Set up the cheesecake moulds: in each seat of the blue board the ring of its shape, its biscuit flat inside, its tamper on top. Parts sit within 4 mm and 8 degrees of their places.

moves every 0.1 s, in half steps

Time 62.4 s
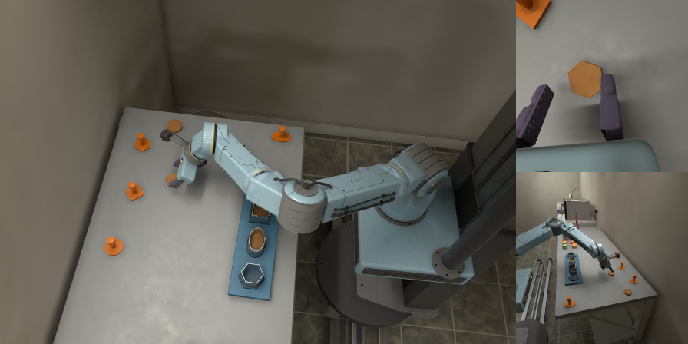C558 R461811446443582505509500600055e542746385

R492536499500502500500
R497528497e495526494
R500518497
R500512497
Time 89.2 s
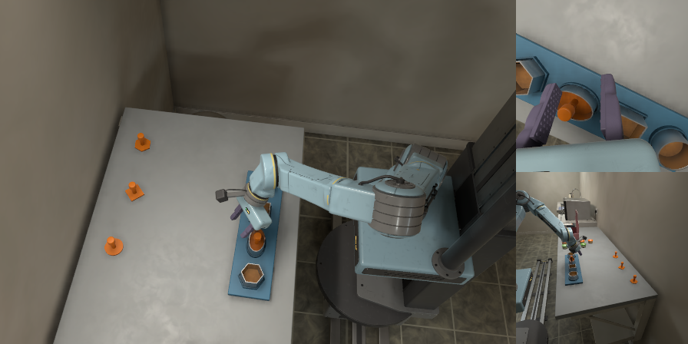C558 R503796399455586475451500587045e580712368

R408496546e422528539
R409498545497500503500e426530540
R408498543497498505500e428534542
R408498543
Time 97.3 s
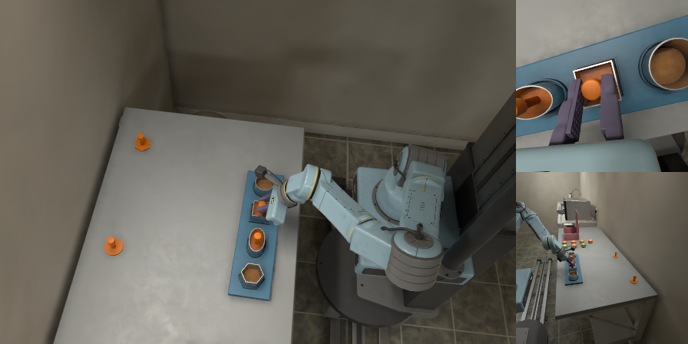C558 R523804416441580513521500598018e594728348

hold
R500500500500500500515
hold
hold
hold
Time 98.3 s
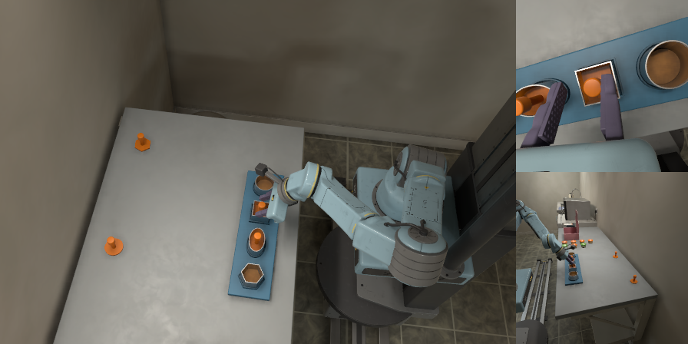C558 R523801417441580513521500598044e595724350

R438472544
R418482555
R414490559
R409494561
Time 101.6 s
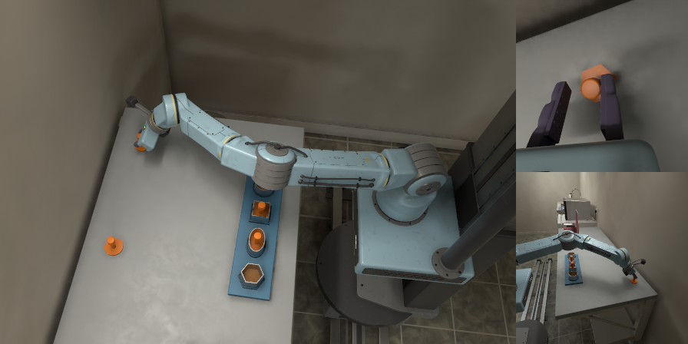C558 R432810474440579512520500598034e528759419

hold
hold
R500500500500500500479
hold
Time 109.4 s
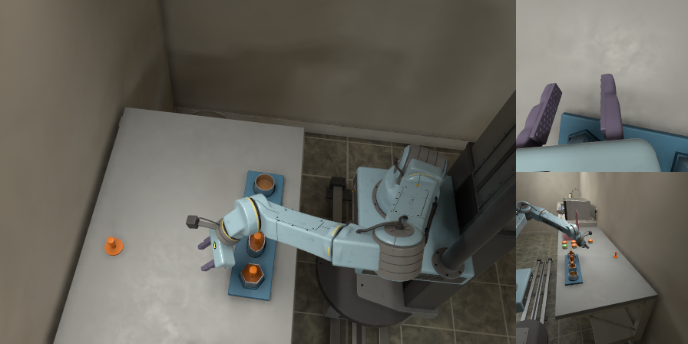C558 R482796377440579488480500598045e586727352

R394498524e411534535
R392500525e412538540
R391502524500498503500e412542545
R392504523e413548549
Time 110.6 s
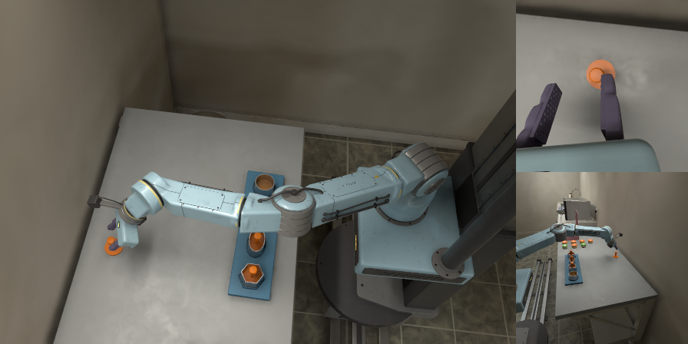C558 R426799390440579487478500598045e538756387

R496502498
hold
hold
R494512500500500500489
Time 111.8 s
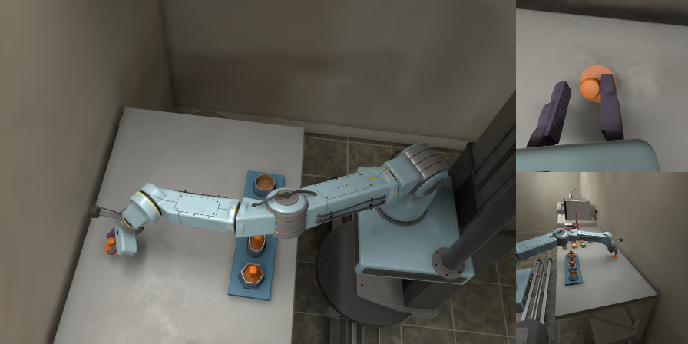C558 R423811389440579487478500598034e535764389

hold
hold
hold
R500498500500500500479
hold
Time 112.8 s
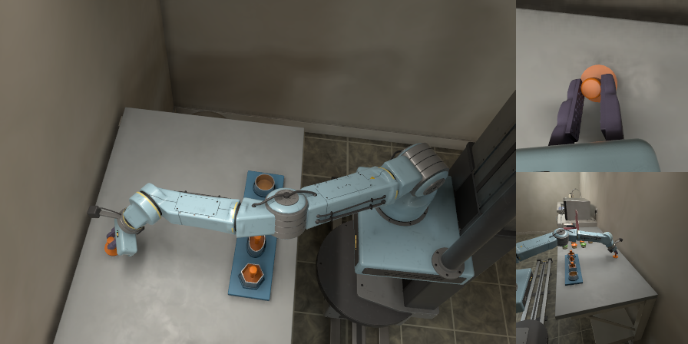C558 R423811389440579487478500598019e535764389

R505478503500500500490
R522466510e517468474
R544464520500498500500e531448457
R560466530500496500500e540432454
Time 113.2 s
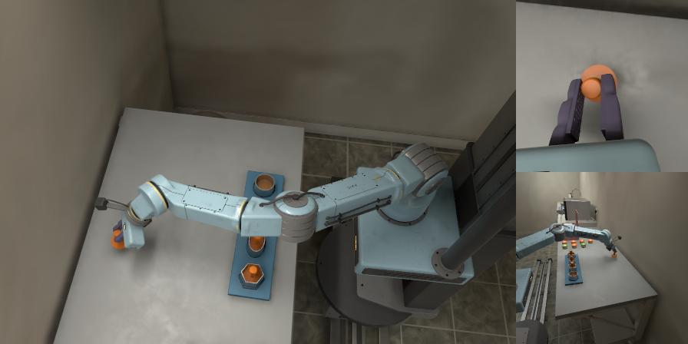C558 R430804392439578486477500597018e539757384

R574470536500494500500e544422462
R587476541502494499500e549418468
R595480545500494497500e547420478
R596482546500492497500e545424487
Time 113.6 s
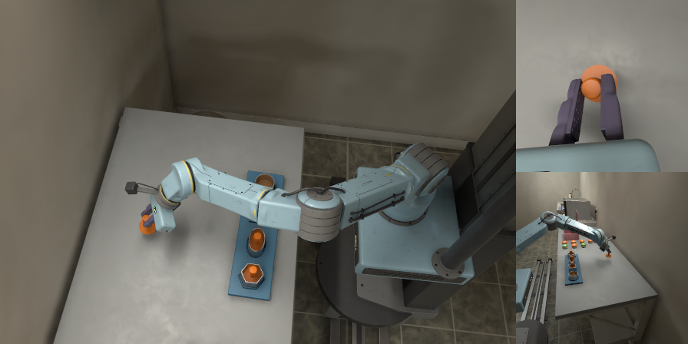C558 R446799399440578483472500596018e549739377

R596484546502492499500
R595486545500494500500
R596490546499494498500
R597490548500492497500e537438515
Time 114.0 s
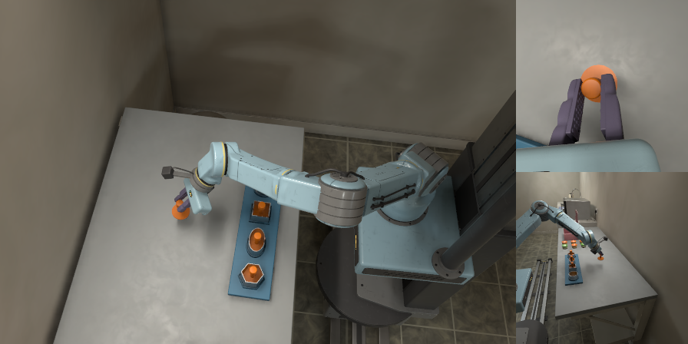C558 R467796409441578479467500594018e559723378

R598490545500492497500e534444518
R598492545500492497500
R595494547500492500500
R596496546500494500500
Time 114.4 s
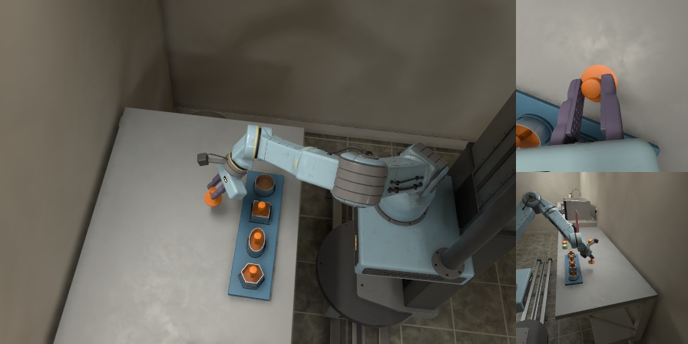C558 R491794421442578476461500592018e566711383

R597496548502494499500
R596496546500492497500
R596500546499492498500e521458545
R593502546499492498500
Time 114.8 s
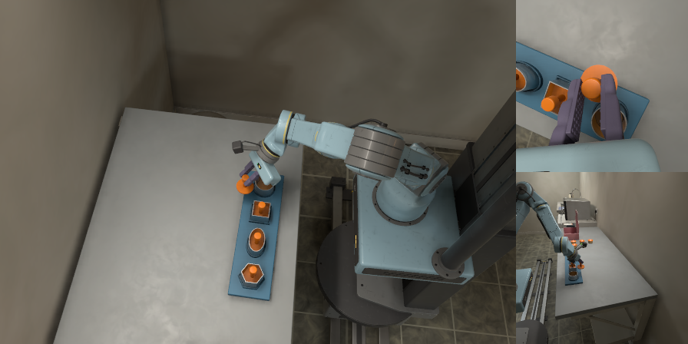C558 R510794429444578473456500590018e572700392

R578504538500494500500
R565508531500496500500
R541514520
R518516511500498497500
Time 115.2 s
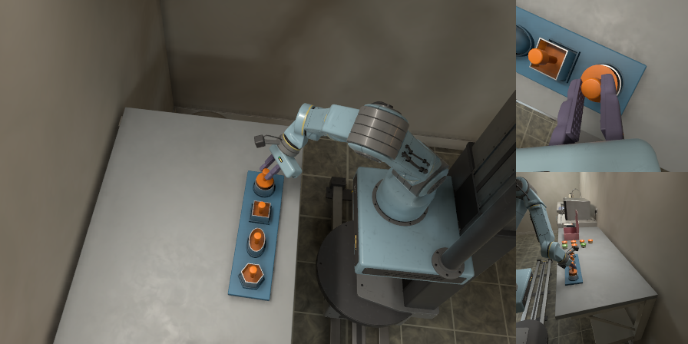C558 R524796436445578471453500588018e573696400

R504512505
R501504502500500500500
hold
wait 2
R498500501
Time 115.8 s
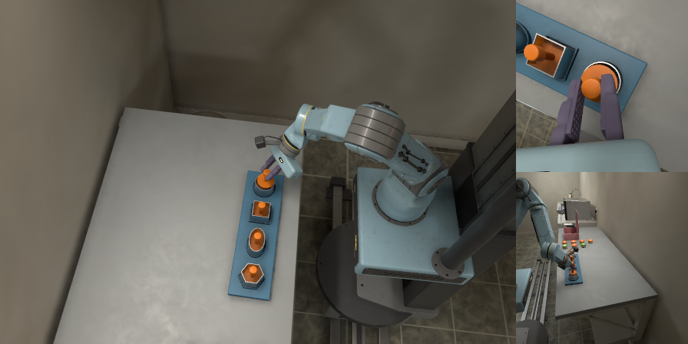C558 R524797436445578471453500588018e572696401

R497502500
R497504500
R498508501
R500510500
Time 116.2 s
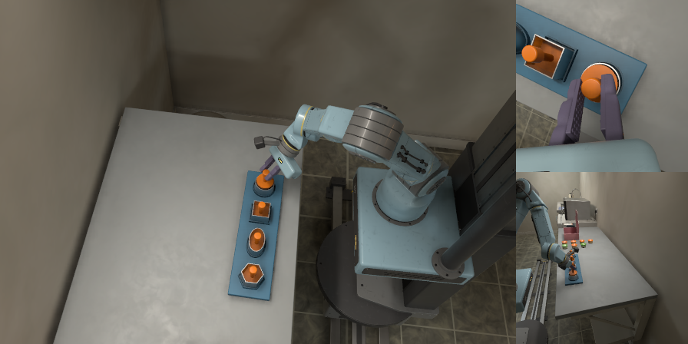C558 R524798436445578471453500588018e571697401

R500512500
R500510500
R500510500
R500510500
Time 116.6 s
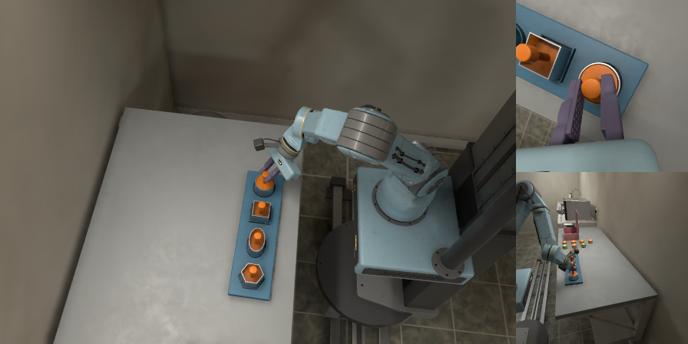C558 R524800436445578471453500588018e568699400

R500510500
R500510500
R500510500
R500510500
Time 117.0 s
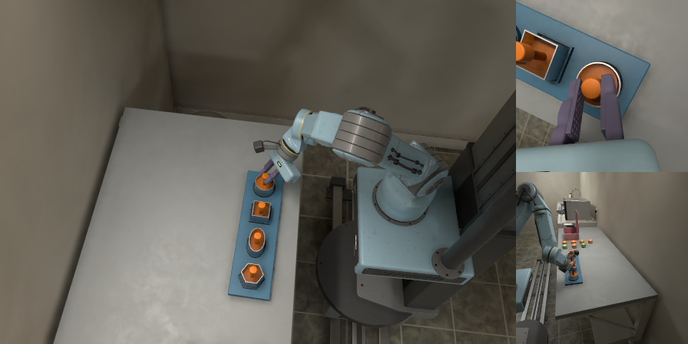C558 R524803436445578471453500588018e566701400

R500510500
hold
hold
R503500500
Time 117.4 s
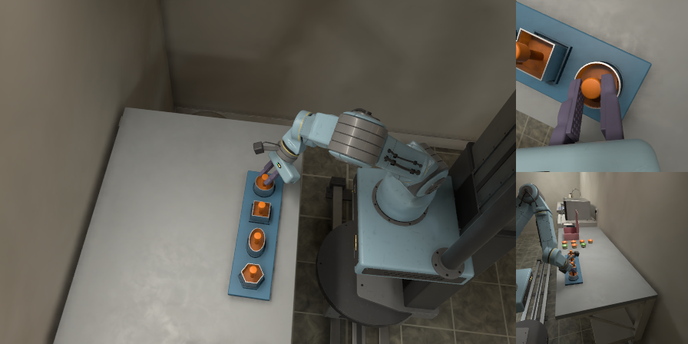C558 R524804436445578471453500588018e565702400

hold
R500500500500500500515
hold
hold
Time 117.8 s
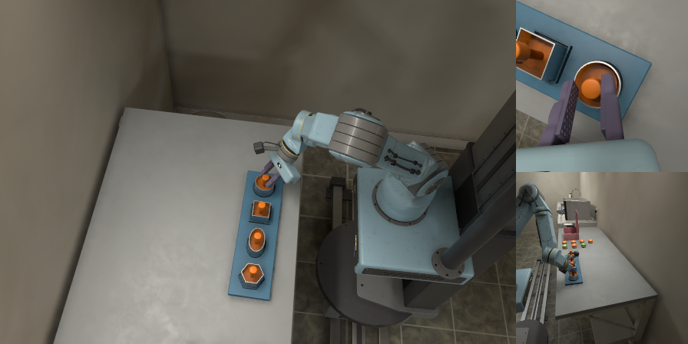C558 R524804436445578471453500588032e565702400

hold
hold
hold
R498486501500500500538
R498466504
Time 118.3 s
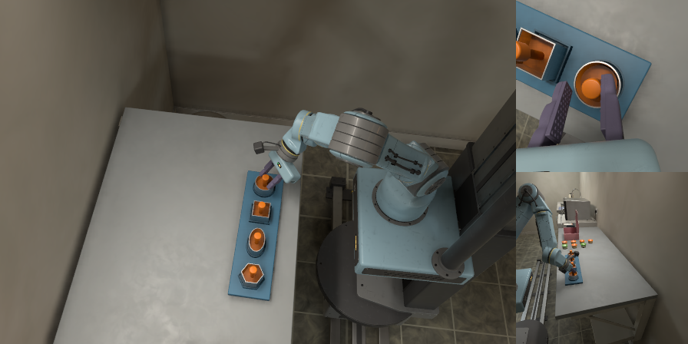C558 R524803437445578471453500588034e566701400

R500438503502496499500
R500416500503492497500e580442510
R500408497503484495500e587442517
R502412496503476492500e582450527
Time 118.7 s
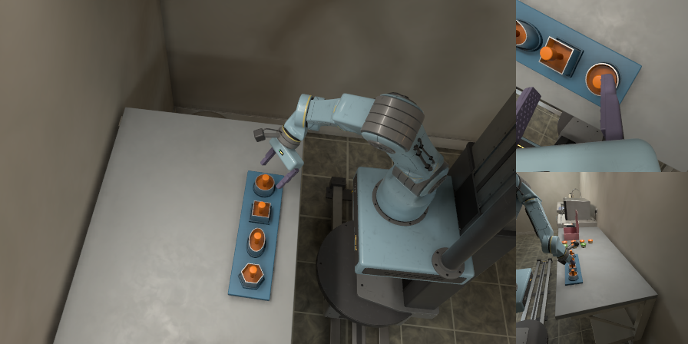C558 R524786436449580468447500585071e582689403

R504432499505476493500
R503454497505478493500
R500472497503484495500
R500486500503490497500
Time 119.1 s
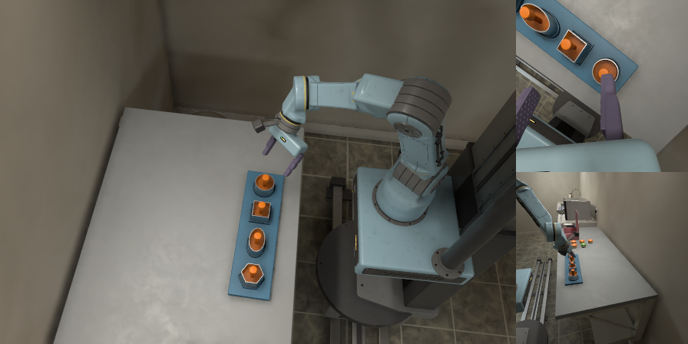C558 R525775436458583464435500576071e591684408

R502494499
hold
hold
hold
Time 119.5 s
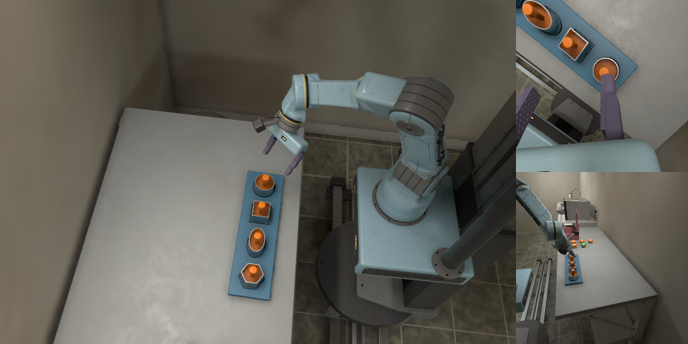C558 R525774436460584463432500574071e592683408

hold
hold
hold
hold
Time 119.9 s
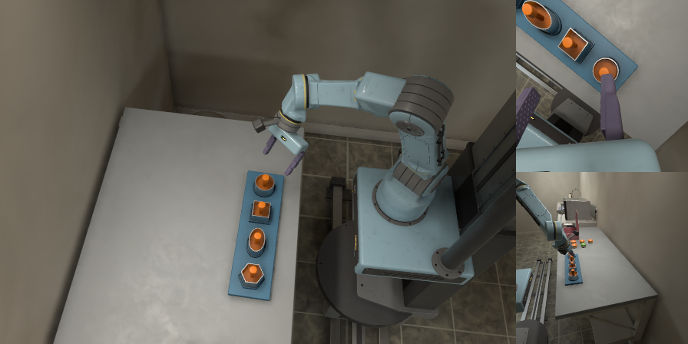C558 R525774436460584463432500574071e592684408

hold
hold
hold
hold
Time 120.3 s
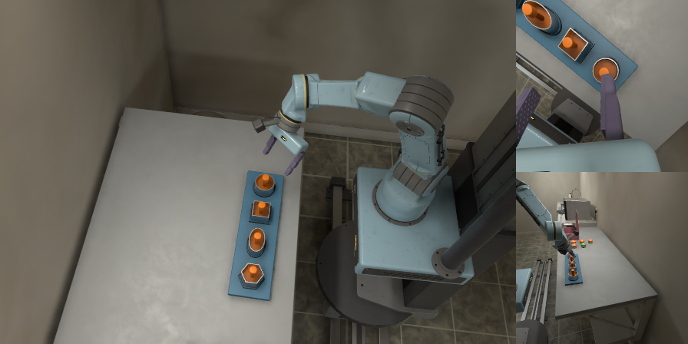C558 R525774436460584463432500574071e592684408

done
